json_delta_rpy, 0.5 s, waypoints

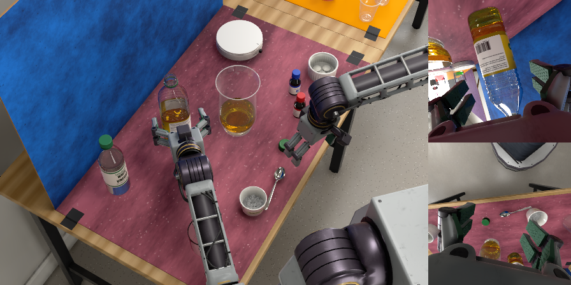R 459 128 184, 12 5 -99, -36 93 0, 98. L 649 424 152, 94 -1 -33, 1 100 0, 112. Camera -356 546 1527, 55 -12 -83, -25 -97 -3

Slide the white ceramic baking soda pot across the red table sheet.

{"right": {"position": {"x": -42.7, "y": 97.4, "z": -51.5}, "rotation": {"roll": 4.5, "pitch": -11.3, "yaw": 2.3}}, "left": {"position": {"x": -47.3, "y": -1.2, "z": 60.7}, "rotation": {"roll": 0.0, "pitch": 0.0, "yaw": -0.1}}}
